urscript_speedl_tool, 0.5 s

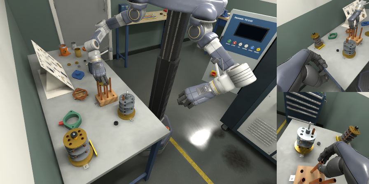R -161 613 775, 22 97 6, 25 0 -97, 5, tips 15 37 124, 24 57 125, 7 57 125, -10 41 60, -21 41 55. L 247 463 484, -9 94 33, 97 1 24, 16, tips 15 -32 124, 24 -62 126, 7 -63 125, -10 -40 66, -21 -39 59. Base. Camera 1613, 5 66 75, 100 -8 0

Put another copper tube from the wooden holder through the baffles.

speedl(in_tool([0.057, 0.024, -0.121, 0.08, -0.01, -0.37]), a=5) # right
rq_move(255) # right
set_thumb([0.000, 0.000, 0.000]) # right
set_index([0.000, 0.000, 0.000]) # right
set_middle([0.000, 0.000, 0.000]) # right
set_ring([0.000, 0.000, 0.000]) # right
set_little([0.000, 0.000, 0.000]) # right
speedl(in_tool([0.000, 0.000, 0.000, 0.00, 0.00, 0.00]), a=5) # left
rq_move(212) # left
set_thumb([0.000, 0.000, 0.000]) # left
set_index([0.000, 0.000, 0.000]) # left
set_middle([0.000, 0.000, 0.000]) # left
set_ring([0.000, 0.000, 0.000]) # left
set_little([0.000, 0.000, 0.000]) # left
set_base([0.000, 0.000, 0.000])
